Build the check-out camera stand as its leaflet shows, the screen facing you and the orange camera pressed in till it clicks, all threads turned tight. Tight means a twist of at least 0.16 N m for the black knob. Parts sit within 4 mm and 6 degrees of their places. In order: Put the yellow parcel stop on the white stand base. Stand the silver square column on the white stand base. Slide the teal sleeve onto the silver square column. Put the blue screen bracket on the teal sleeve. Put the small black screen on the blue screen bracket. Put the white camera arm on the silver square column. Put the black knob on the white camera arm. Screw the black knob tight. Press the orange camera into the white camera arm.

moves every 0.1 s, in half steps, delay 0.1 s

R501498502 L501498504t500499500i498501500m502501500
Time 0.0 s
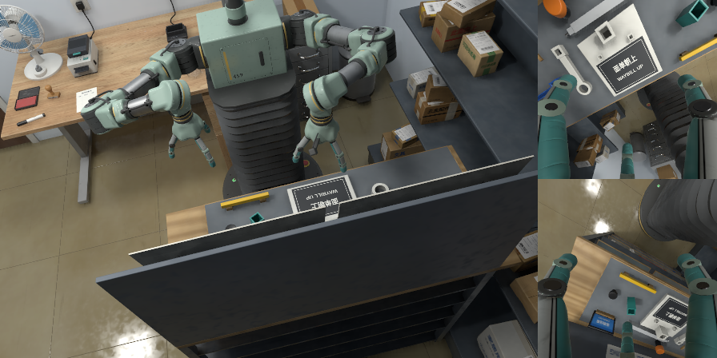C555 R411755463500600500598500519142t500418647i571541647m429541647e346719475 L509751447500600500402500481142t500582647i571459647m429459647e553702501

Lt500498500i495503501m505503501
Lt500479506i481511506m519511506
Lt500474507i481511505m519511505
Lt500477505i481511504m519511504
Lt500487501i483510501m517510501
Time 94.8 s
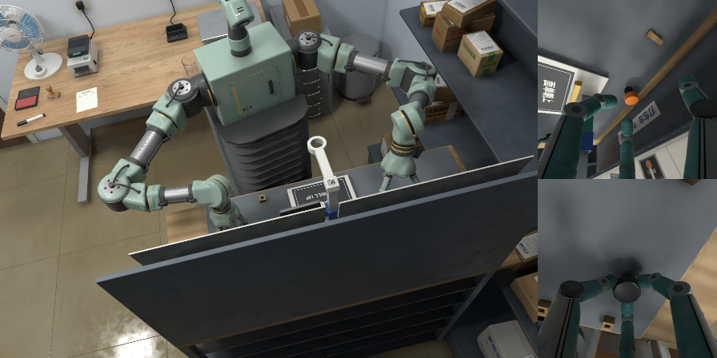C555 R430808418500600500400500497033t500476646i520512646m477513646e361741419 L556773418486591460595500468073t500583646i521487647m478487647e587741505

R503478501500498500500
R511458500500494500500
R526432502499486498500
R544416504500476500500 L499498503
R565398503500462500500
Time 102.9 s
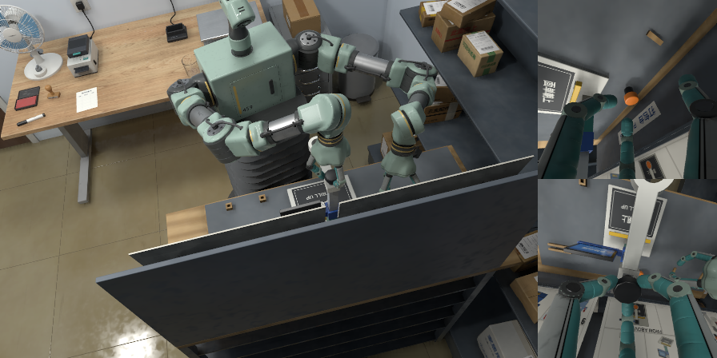C555 R513733413501600498596498473032t500477646i520512646m478513646e447700424 L557773418486591460595500468073t500583646i521487647m478487647e587741505

hold
hold
hold
hold
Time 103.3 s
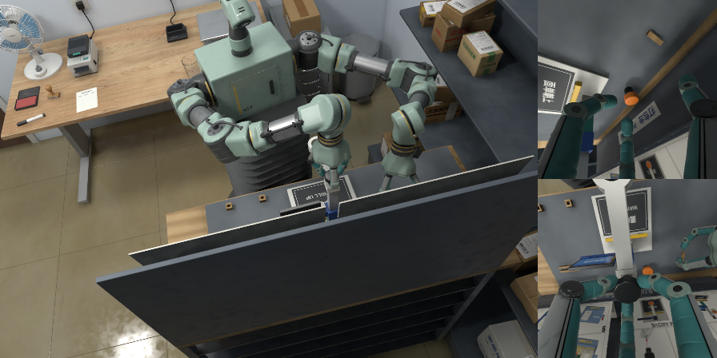C555 R513733413501600499590498456032t500477646i520512646m478513646e447701424 L557773418486591460595500468073t500583646i521487647m478487647e587741505

R496502501498498501500t500512495i483492492m517490492
R496502501498494501500t500503499i496498499m504497499
R496502501498488501500t500499500i501500500m499500500
R496502501500478500500t500498500i502501500m498501500
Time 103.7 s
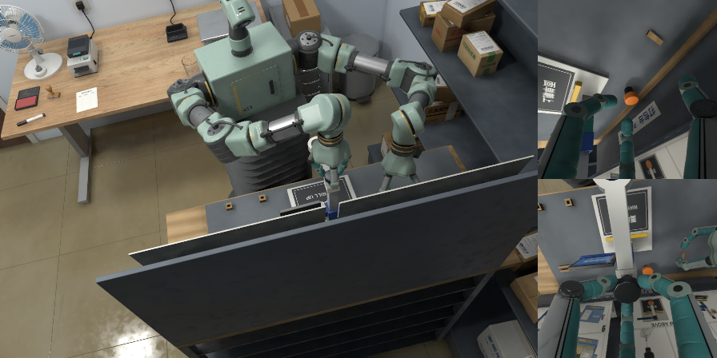C555 R513733413501600498590498457034t500476646i520513646m476513646e447700424 L557773418486591460595500468073t500583646i521487647m478487647e587741505

R496502501500440500500t500497500i503502500m498502500
R494500502500400500500t500496500i503502500m498502500
R494496502498368501500m498502500
R492496503498356501500m500500499
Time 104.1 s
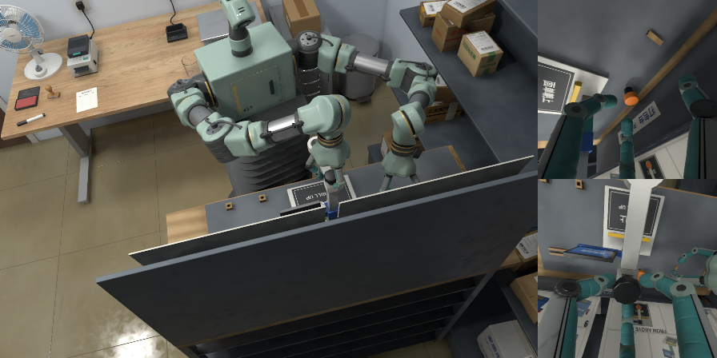C555 R513734413502600499600498491042t500471646i524515647m474515646e446700424 L557773418486591460595500468073t500583646i521487647m478487647e587741505

R492496503498352501500t500499500i503501500m500500499
R492496503498350501500t500499500m500500501
R494498502498348501500t500498501m499500501
R496498501497348499500m499500501
